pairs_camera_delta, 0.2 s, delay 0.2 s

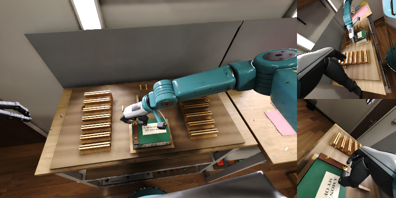R -57 105 570, -1 62 79, -99 -11 7, 15, tips 17 25 107, 17 67 108, 6 44 71. L -385 81 353, 0 62 79, -75 52 -41, 96, tips 15 12 123, 21 -106 124, 4 -106 125. Base. Head -12 52. Camera 1383, 0 -62 -79

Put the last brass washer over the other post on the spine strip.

R: position x=+0 y=-1 z=-2 grip=+1 thumb thumb_x=+0 thumb_y=-1 thumb_z=+0 index index_x=+0 index_y=+1 index_z=+0 middle middle_x=+0 middle_y=+0 middle_z=+3 | base forward=+0 left=+0 turn_left=+0.0 | head pan=-0.1 tilt=+0.0
